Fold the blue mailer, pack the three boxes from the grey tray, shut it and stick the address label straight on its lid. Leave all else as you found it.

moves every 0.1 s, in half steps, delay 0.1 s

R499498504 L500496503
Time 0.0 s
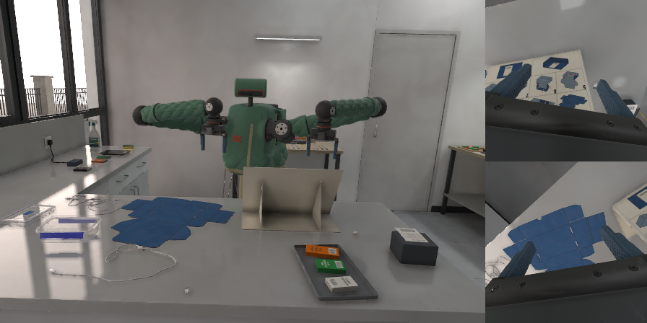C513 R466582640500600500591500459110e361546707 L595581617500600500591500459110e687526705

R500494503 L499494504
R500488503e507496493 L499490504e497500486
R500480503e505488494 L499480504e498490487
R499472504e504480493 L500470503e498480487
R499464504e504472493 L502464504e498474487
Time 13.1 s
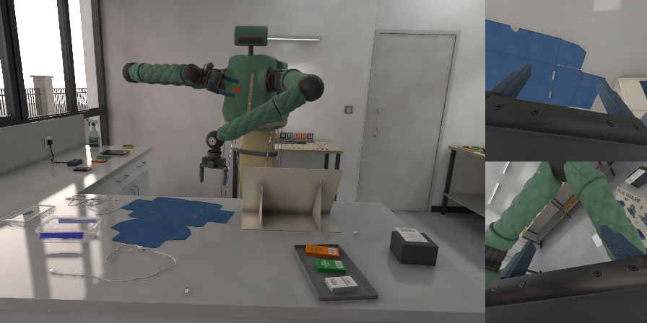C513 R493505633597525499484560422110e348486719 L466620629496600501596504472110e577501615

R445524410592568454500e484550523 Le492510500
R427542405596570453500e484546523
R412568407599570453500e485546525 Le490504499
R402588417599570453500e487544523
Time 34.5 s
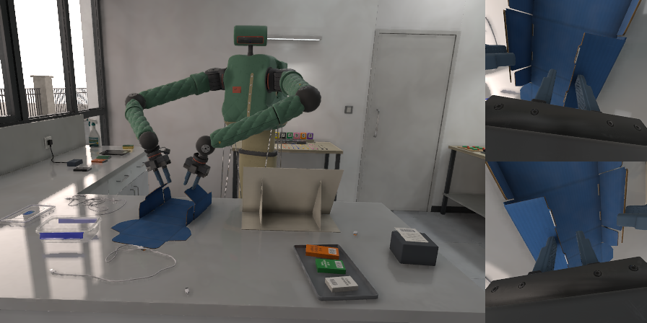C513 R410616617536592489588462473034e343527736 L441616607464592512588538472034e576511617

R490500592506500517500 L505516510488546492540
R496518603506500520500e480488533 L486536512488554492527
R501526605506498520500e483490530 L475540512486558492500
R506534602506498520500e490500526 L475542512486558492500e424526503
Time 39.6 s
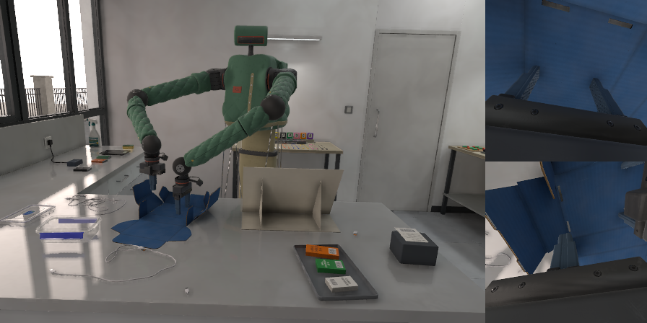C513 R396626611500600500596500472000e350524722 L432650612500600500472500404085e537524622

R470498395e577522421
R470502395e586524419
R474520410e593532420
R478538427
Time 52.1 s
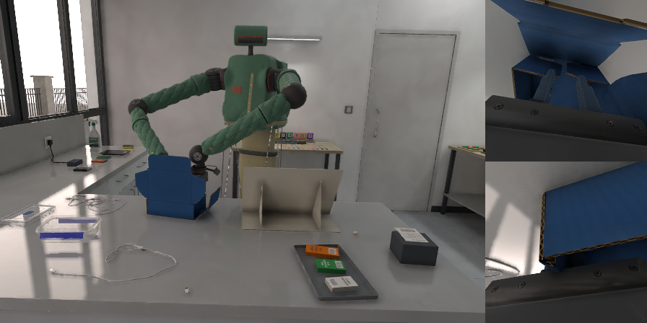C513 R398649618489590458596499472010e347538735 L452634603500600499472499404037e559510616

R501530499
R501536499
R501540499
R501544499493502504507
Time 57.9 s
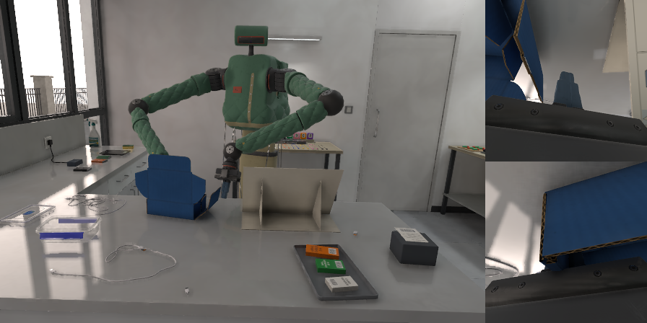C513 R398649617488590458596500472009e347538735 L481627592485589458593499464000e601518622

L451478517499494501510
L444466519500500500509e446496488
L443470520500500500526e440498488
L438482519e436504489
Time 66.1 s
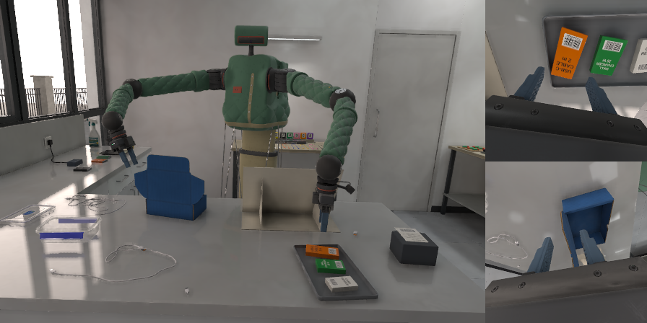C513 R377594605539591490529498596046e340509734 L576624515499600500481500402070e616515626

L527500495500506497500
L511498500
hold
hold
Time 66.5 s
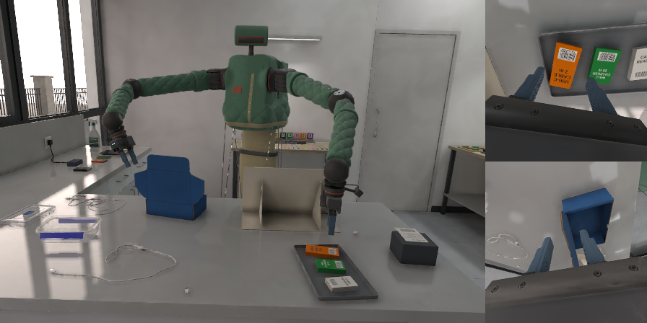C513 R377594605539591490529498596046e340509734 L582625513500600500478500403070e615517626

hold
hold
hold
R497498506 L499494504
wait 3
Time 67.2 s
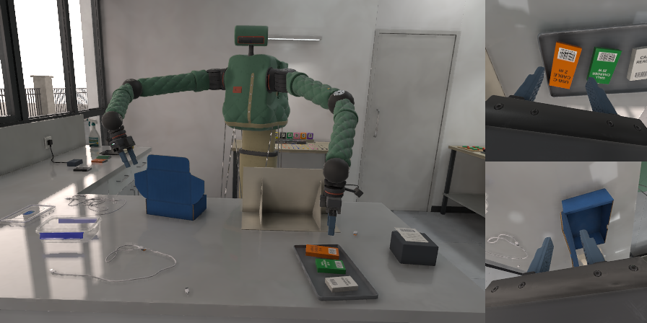C513 R376594605539591490529498596046e339509734 L581626513500600500478500403070e615517626

hold
R500496503 L503496506 B500501499
R503496503 L506494511 B501503497
R504496501500498500500 L510494515499498499500 B502504496
R507498498 L515494516 B502505495
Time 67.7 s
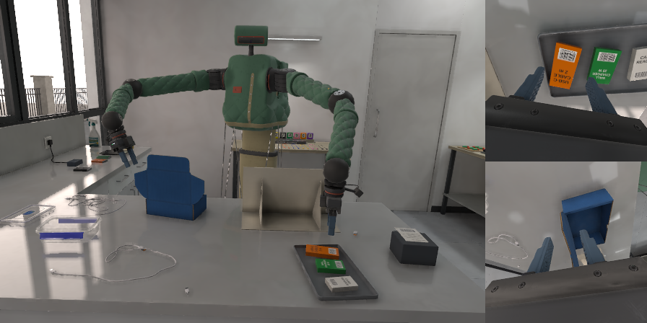C513 R376594605539591490529498596046e340509734 L581625513500600500477500403070e615517626

R508498497500496500500 L516496518500496500500 B502506494
R508498500 L519496521 B503508492
R508496500500496500500 L522494526500496500500 B503509491
R510498498500496500500 L524496527500496500500 B504510490
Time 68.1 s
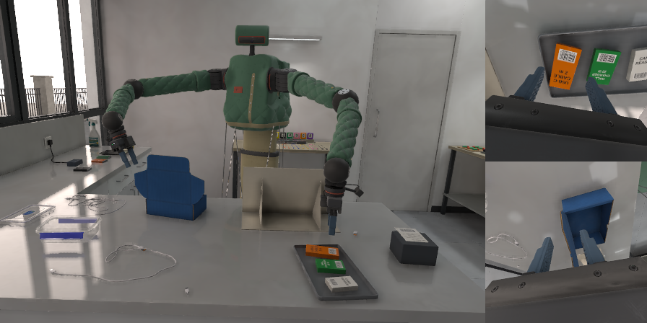C513 R377594605539591490529498596046e342509734 L582625513500600500478500402070e620516624

R514498497499494499500 L528494532500494500500 B504511489
R514498497 L528494532500494500500 B504512488
R515498495500496500500 L534494534500494500500e511500502 B505513487
R515496495500494500500 L534494537500496500500 B505514486
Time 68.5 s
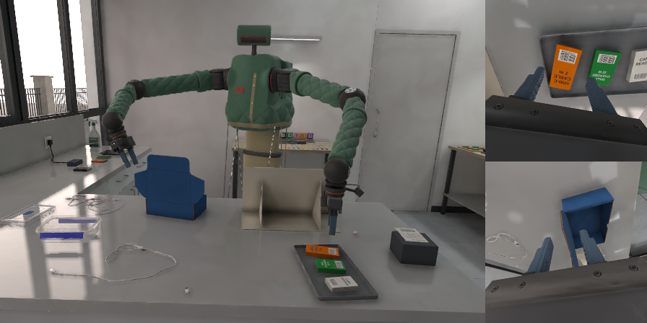C513 R377594605540591490529498596046e344510734 L583626513500600500479500402070e627514621

R517498494500492500500 L535496536500494500500 B505514486
R517498494500494500500 L538496541500494500500 B506515485
R518498495500494500500 L540494543500494500500 B506515484
R520498494500494500500e523508461 L538496541500494500500 B506516484
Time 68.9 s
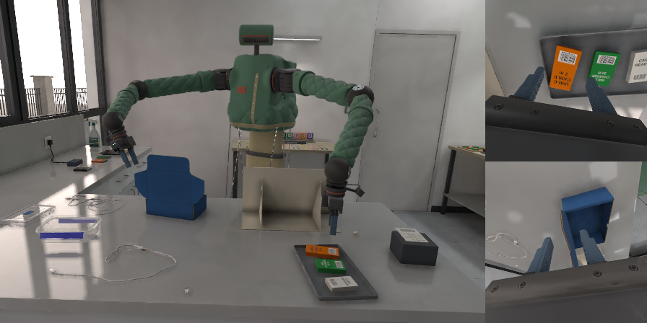C513 R377594604540591490528498596046e348511734 L583625513500600500478500402070e634511616

R520498494499492501500e521502462 L540496543500492500500 B506516484
R518496492499492501500 L541494544500492500500 B506516484
R518498495500494500500 L541496544500494500500 B506516483
R520496494500494500500 L540496543500494500500e520496511 B506516484
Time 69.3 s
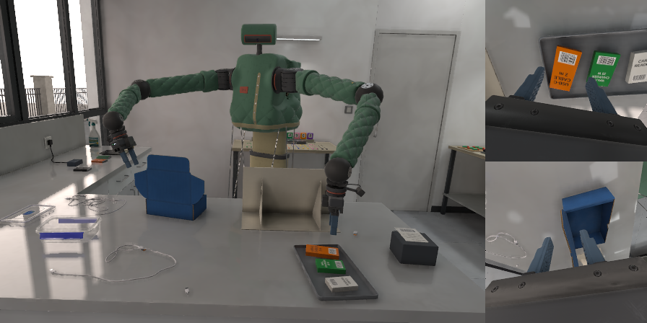C513 R378594604539591490528498596046e352510734 L584625514500600499479500402070e642508611

R517496494500494500500 L540494543500494500500 B506517484
R518498492500494500500 L538496541500494500500 B506516484
R520498494500494500500 L538496541501492501500 B506515484
R518498495500494500500 L537496540501492499500 B506515485
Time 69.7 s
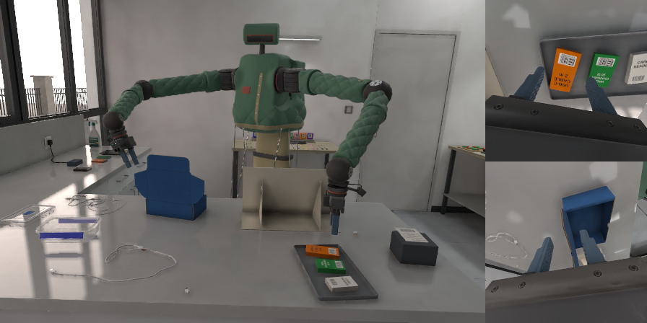C513 R378594604539591490528498596046e356510733 L584625513500600499478499402070e648506605

R517496497500494500500 L535494538501494499500 B505515486
R515496495500494500500 L532494536500496500500 B505514486
R518498495499494499500 L534496534500496500500 B505512487
R514498497499494499500 L529496533500494500500 B504512488
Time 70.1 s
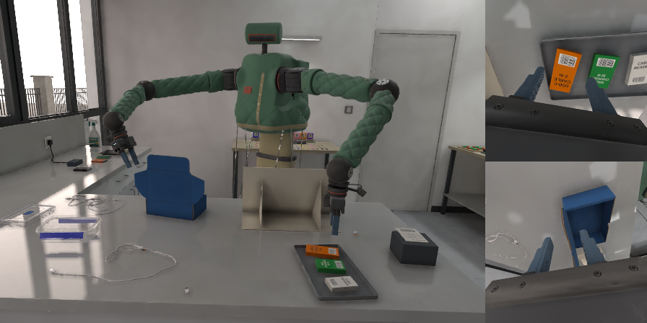C513 R378594603539591491528498596046e360511733 L585625513500600500479500402070e653504600

R511498497500496500500 L527496530 B504511489
R511496497500496500500 L525494526500496500500 B504510490
R510496498500496500500 L522494523500496500500e500496500 B503509491
R508498500 L519496521500496500500 B502508492
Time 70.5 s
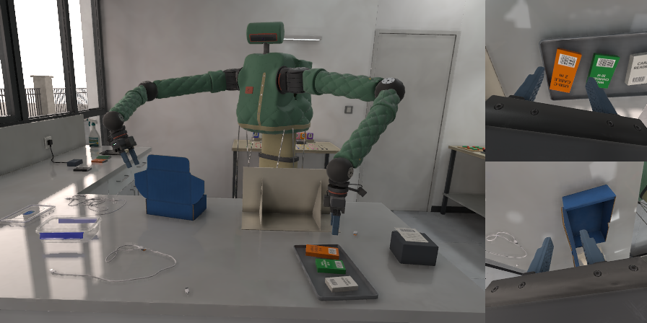C513 R379594603540591490528498596046e362512733 L585625513500600500479500402070e656503597

R508496500499498501500 L513496518 B502506493
R507498501 L512496517500498500500 B502505495
R504498501500498500500 L509494514 B502504496
hold
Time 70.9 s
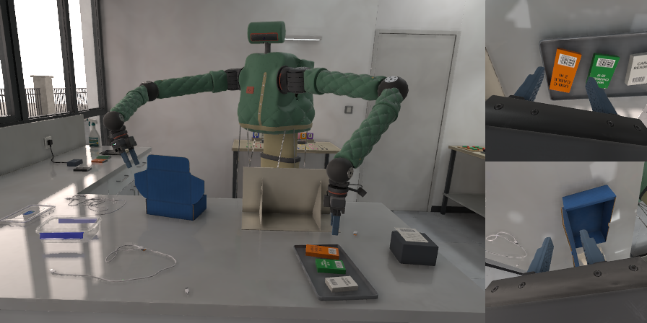C513 R379594603539591490528498596046e364512733 L585625513500600500479500402070e658502594

R501496501 L503498506
hold
hold
L500494503
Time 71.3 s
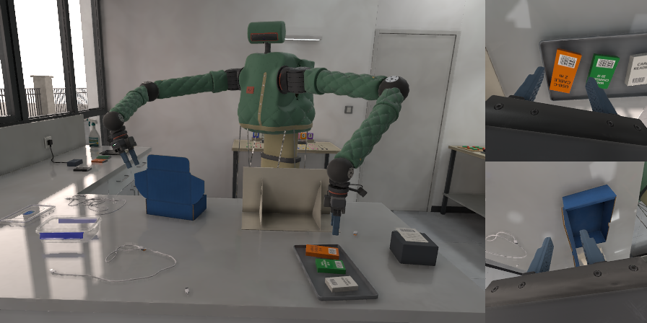C513 R379594603540591491528498596046e364512733 L585626513500600500479500402070e658502594

hold
R500498503
hold
hold
hold
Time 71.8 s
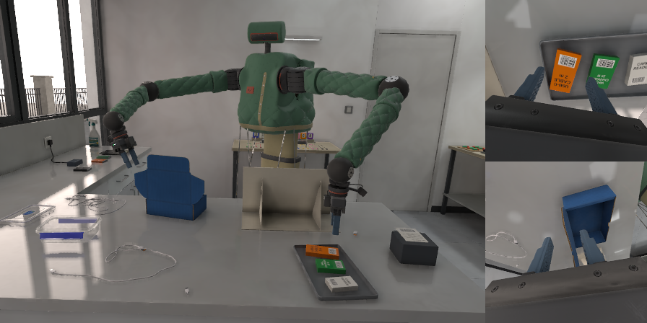C513 R379594603540591491528498596046e364512732 L585625513500600500479500402070e658502594

L493510504
L485530505
L477556504
L475572501500502500500
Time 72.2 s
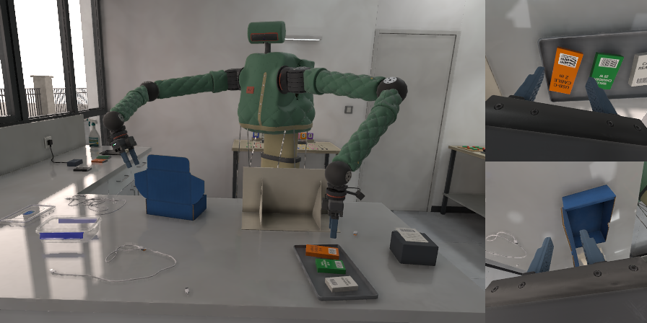C513 R379594603539591490528498596046e364512733 L583630514500600500479500402070e656503592

L480576504
L492562503
L499546504e454524479
L499530504e458518480
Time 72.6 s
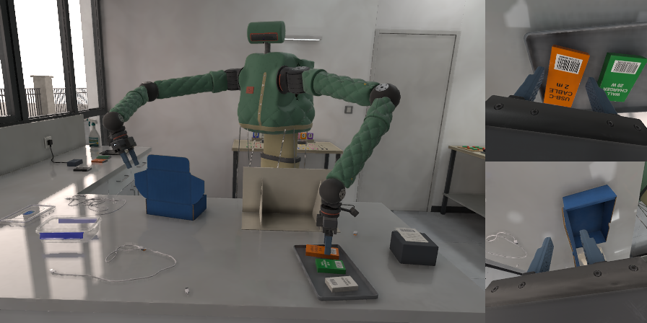C513 R379595603540591491528498596046e364512732 L580646513500600500478501402070e648509588

L500514503e470520485
Le477518489
hold
L499496501499500501496
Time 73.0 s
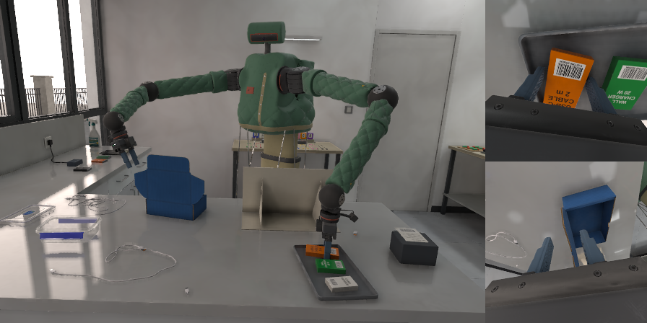C513 R379594603540591490528498596046e364512733 L580649514500600500478500402070e645511586

L500498503
hold
L500494503500500500496
hold
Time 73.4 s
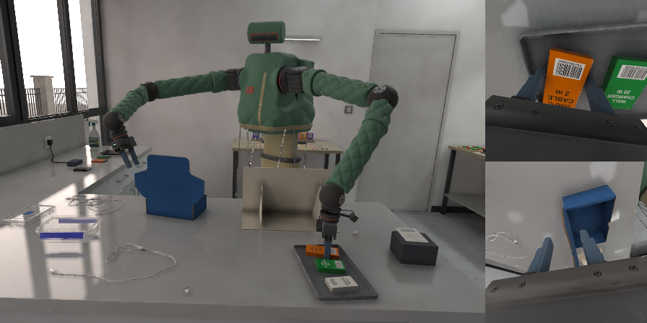C513 R379594603540591491528498596046e364512733 L580649513500600500478500402062e645511587

L500496503500500500496
hold
L500496503500500500496
hold
L500496503500500500496
hold
L500496503499500499505
hold
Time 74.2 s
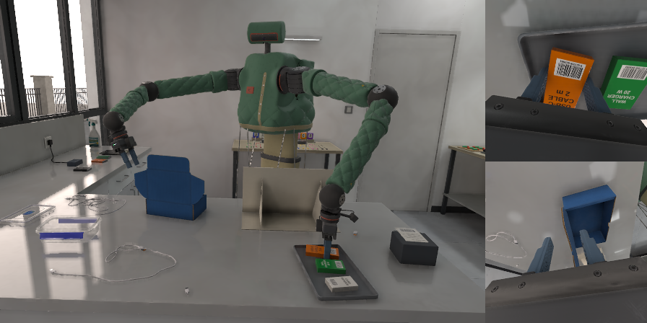C513 R379594603540591491528498596046e364512733 L580649514500600500478500402058e645511586

hold
L500474503
L493448504500498500500
L472424512500492500500
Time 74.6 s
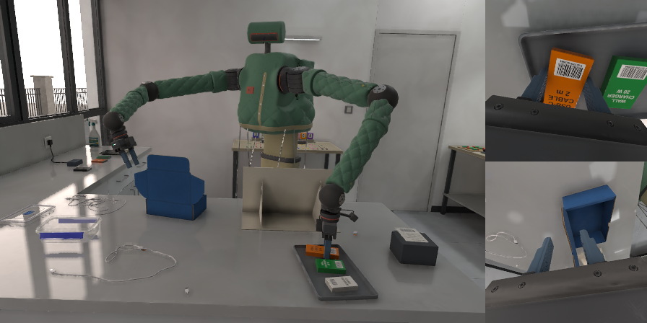C513 R379594603540591491528498596046e364512733 L580648514500600500478500402057e646510587

L448416523500488500500
L420416532500482500500
L404422539501478499500e465486479
R500498503 L392436542501476499500e452488472
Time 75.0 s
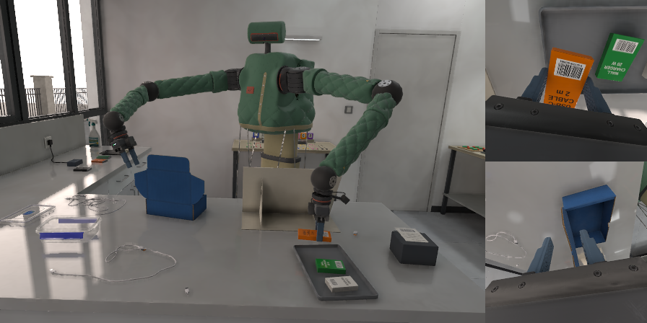C513 R379594603540591490528498596046e364512733 L570632517500600499486499401057e650505588

L387444542500476500500
L384450545500476500500
L383450546501474501500
L387452545501476501500e424500464
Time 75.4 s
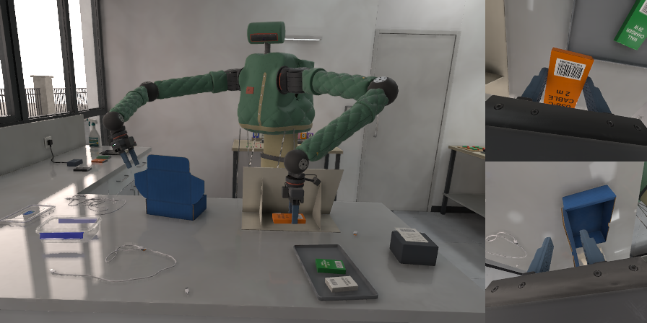C513 R379594603540591491528498596046e364512733 L546620526501600500504499400057e642503584

L383452546500476500500e417498463
L384452545500476500500e411500463
L381452548500474500500e411502466
L384452545500474500500e407498468
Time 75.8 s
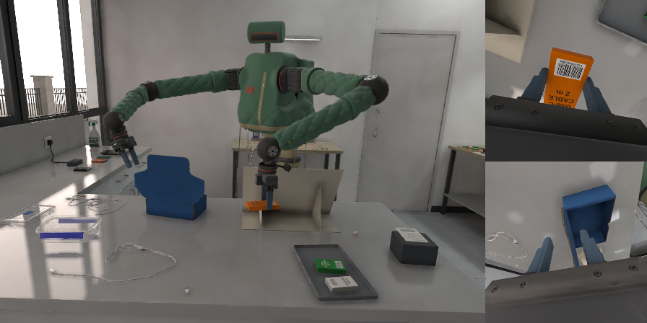C513 R379594603540591491528498596046e364512733 L522611535500600500522500402057e629502578

L386454546500476500500
L390454553500476500500
L400456566500476500500e413502479
L419458586499476501500e430496484
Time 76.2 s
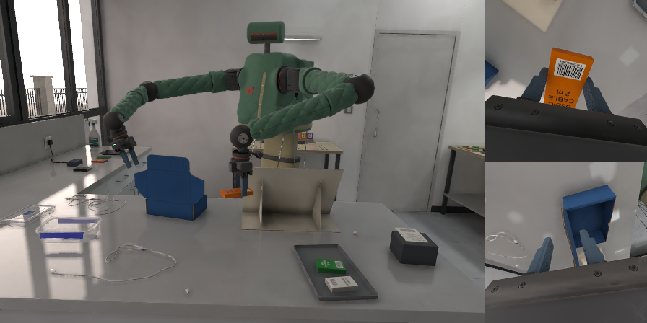C513 R379594603540591491528498596046e364512733 L498602544501600500540500408057e614501573

L440462605499476501500e440496488
L453466618500476500500e449498490
L455470625501476501500e443502491
L460484627501476501500
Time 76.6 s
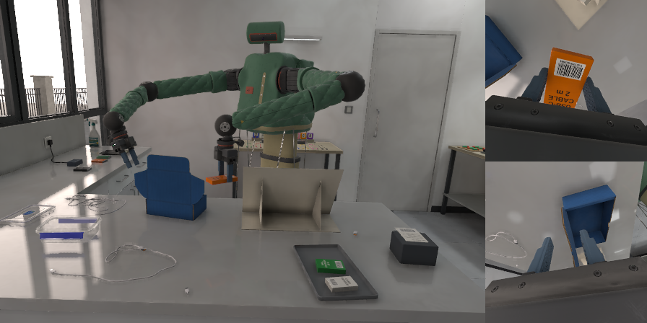C513 R379594603540591491528498596046e364512733 L484595564500600499555499417057e604498571

L466498627501474499500
L472508627501474499500
L472520624500476500500e433528495
L458536606501476501500e415532497
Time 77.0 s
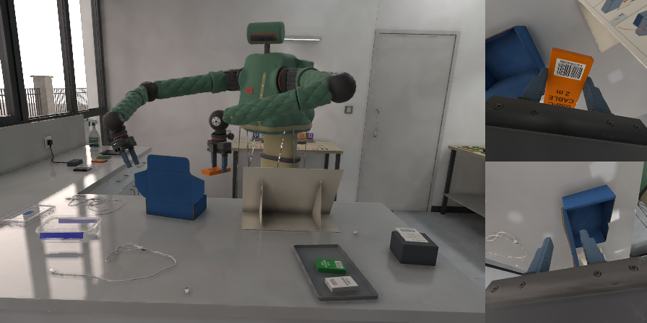C513 R379594603540591490528498596046e364512733 L476594590501600500569499428057e595501569

L436548583501476501500
L416562561500476500500
L403566546500476500500
L394564535500474500500e369558520
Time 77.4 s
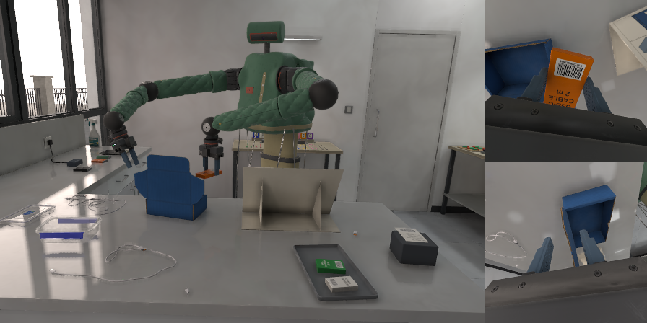C513 R379594603540591491528498596046e364512732 L464604608500600500581500441057e577508569

L389556528499474501500e372552526
L385548527499476501500e375548531
L386544525499478501500e380550538
L400536519499480501500e397542538
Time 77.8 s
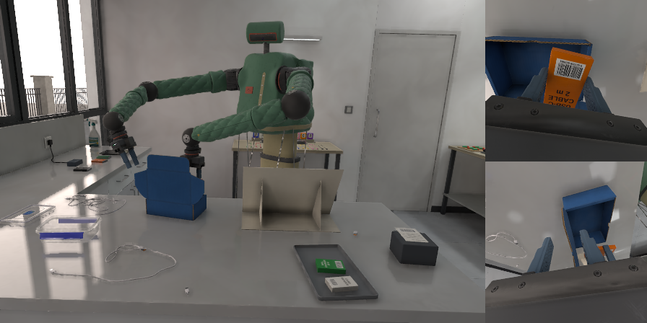C513 R378594603540591491528498596046e364512733 L441617614501600501590499457057e552519574

L418532514499482501500e415538535
L434528509500486503500e432534532
L448530506500490503500
L459542503499494501500
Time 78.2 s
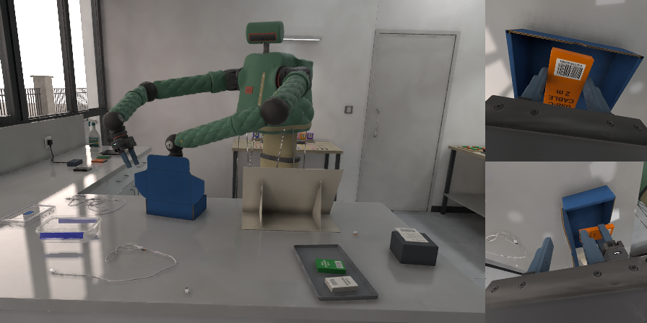C513 R378594603540591490528498596046e364511733 L422625618501600501595499469057e535525580

L467556500
L476560499
L483558498e466540531
L489548498e470534527
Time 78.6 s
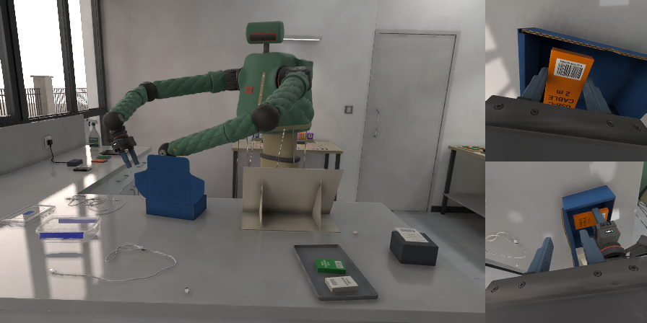C513 R378594603540591490528498596046e364511733 L414636618501600500596500472057e527533586

L496542499e475532523
L500536500e480532522
L501528501
L501518501
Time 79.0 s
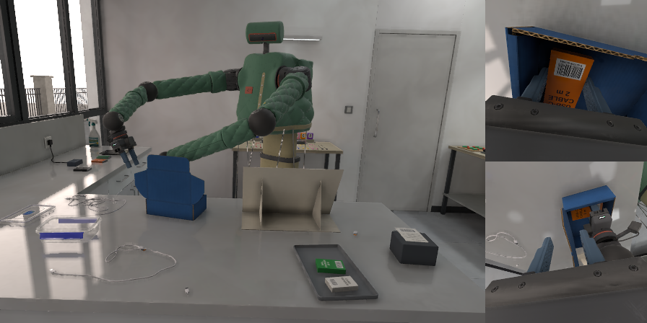C513 R378594603540591490528498596046e364511733 L412646618500600500596500472057e524538589

L503508500500498500510
L503500500500498500505
hold
hold
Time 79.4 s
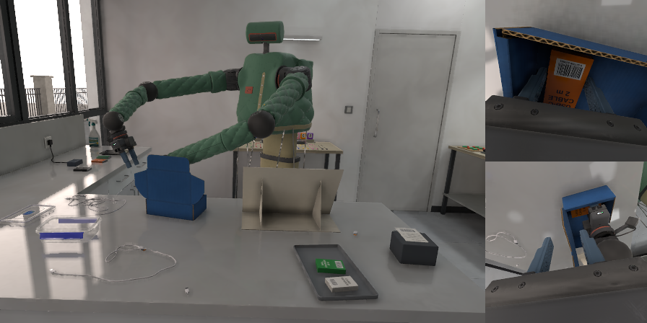C513 R378594603540591490528498596046e364511733 L412649618500600500596500472066e524540590

L503496500
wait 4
L504496498
hold
hold
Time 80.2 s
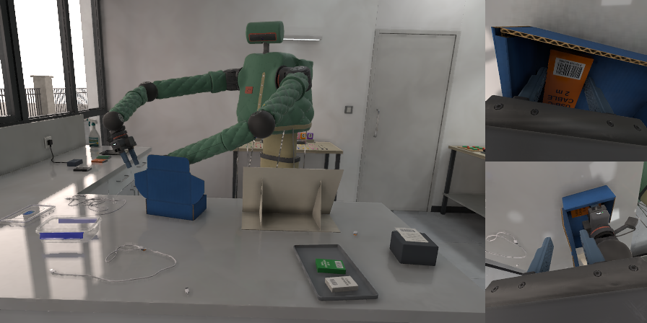C513 R378594603540591490528498596046e364511733 L412649617501600500596500473062e524540590

hold
L504482501
L504462501
L503434500e497474492
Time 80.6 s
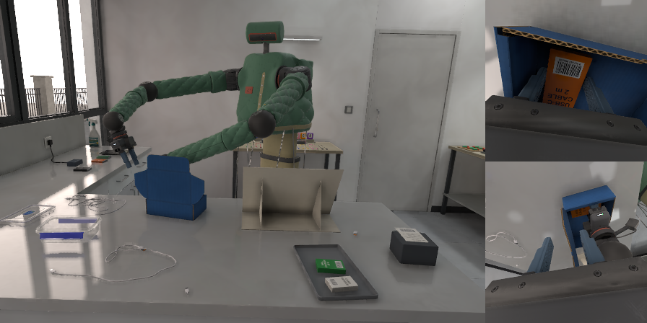C513 R378594603540591490528498596046e364511733 L412647617500600500596500473062e524539590

L506414500e501460484
L523408496500504500500e516454477
L544414494500508500500
L573428492500512500500
